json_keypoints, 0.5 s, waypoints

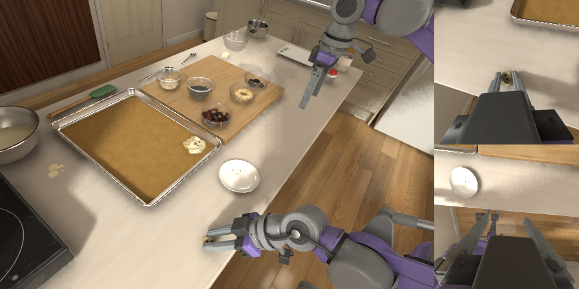R 435 -226 227, 0 0 -100, 0 -100 0, 80. L 438 185 15, 63 23 -74, 35 -94 0, 25. Camera 326 428 588, 36 -62 -70, -79 -60 12
{"right": {"points": [435.4, -226.5, 346.9, 435.4, -176.5, 227.0, 435.4, -276.5, 226.9]}, "left": {"points": [362.6, 157.4, 103.7, 445.8, 164.1, 14.6, 430.3, 206.2, 14.6]}}

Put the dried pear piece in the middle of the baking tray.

{"right": {"points": [435.3, -226.7, 347.0, 435.3, -176.7, 227.0, 435.3, -276.7, 226.9]}, "left": {"points": [368.3, 155.0, 122.5, 451.1, 162.9, 33.6, 436.8, 202.4, 33.7]}}
